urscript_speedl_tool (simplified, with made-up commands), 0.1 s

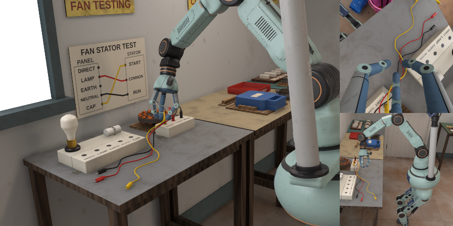R -48 383 1286, -18 92 -35, -92 -4 38, 29, tips 0 -22 147, 19 11 147, -20 11 147. Base. Camera 517, -1 28 96, 100 5 0

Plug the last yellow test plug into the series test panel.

speedl(in_tool([0.099, -0.025, 0.070, 0.04, 0.14, 0.74]), a=5)
rq_move(204)
set_thumb([0.000, 0.000, 0.000])
set_index([0.000, 0.000, 0.000])
set_middle([0.000, 0.000, 0.000])
set_base([0.000, 0.000, 0.00])
